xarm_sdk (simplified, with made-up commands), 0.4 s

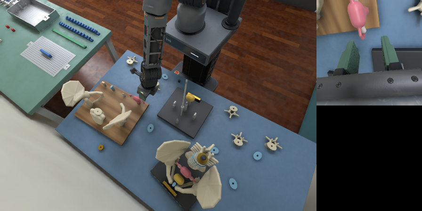R 479 40 145, 19 -19 -96, -98 -15 -17, 41. Base. Camera 696 382 868, -26 -31 -91, -65 76 -7
arm.set_servo_cartesian([479.0, 39.7, 144.7, -170.2, -12.2, -83.5])
arm.set_gripper_position(371)
base.move(0.0, 0.0, 0.0)

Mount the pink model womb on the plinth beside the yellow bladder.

arm.set_servo_cartesian([513.1, -3.3, 134.7, -167.6, -15.0, -83.7])
